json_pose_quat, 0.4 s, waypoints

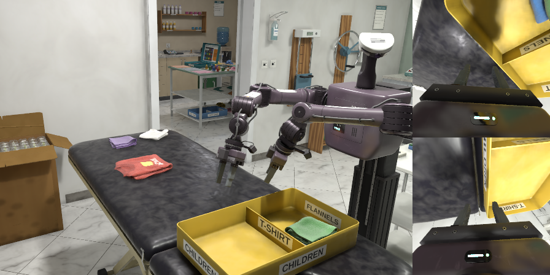R 692 -48 1010, 39 17 -90, -8 99 15, 51. L 513 -14 1011, 16 -36 -92, 70 70 -15, 51. Base. Camera 1357 989 1576, -47 -83 -31, -87 49 2
{"right": {"position": [0.692, -0.048, 1.010], "rotation": [0.203, -0.026, 0.975, 0.081], "gripper": 0.051}, "left": {"position": [0.513, -0.014, 1.011], "rotation": [0.143, 0.361, 0.911, -0.140], "gripper": 0.051}, "base": [0.000, 0.000, 0.000]}

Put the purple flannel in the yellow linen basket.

{"right": {"position": [0.692, -0.049, 1.010], "rotation": [0.204, -0.026, 0.975, 0.082]}, "left": {"position": [0.512, -0.015, 1.011], "rotation": [0.143, 0.362, 0.911, -0.139]}, "base": [0.010, -0.092, -0.013]}
